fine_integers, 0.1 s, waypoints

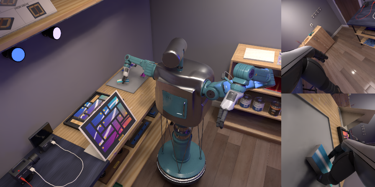R -66 -693 24, 27 -36 -89, 81 59 0, 30, tips 15 15 124, 15 77 126, 6 43 74. L 386 416 510, 0 0 -100, -100 0 0, 96, tips 15 12 123, 21 -106 124, 4 -106 125. Base. Camera 1155 610 1271, -58 -52 -63, -61 79 -9
-6630,-69252,2420,12244,24204,-2903,3009,1514,1532,12444,1479,7741,12559,640,4343,7448,38578,41583,51047,-22189,22206,-7,9600,1517,1198,12310,2121,-10565,12425,406,-10618,12530,0,0,0

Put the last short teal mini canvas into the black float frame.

-6637,-69244,3325,12302,24118,-2916,1432,1516,2536,12340,1581,6871,12456,640,4341,7128,38529,41570,51046,-22216,22216,-2,9600,1517,1198,12310,2120,-10565,12424,406,-10618,12530,-69,-12,0
